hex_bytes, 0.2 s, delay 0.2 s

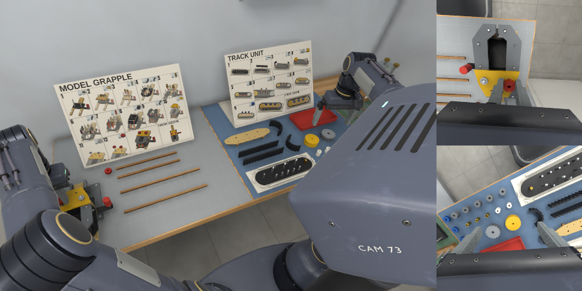R 426 588 676, 0 100 0, -100 0 -6, 110. L -413 621 356, 0 100 -1, -93 0 -36, 22. Base. Camera 749, 3 73 68, 100 -4 0

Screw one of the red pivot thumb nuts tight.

800800800800800800000801806802801803DA4FFF800800800
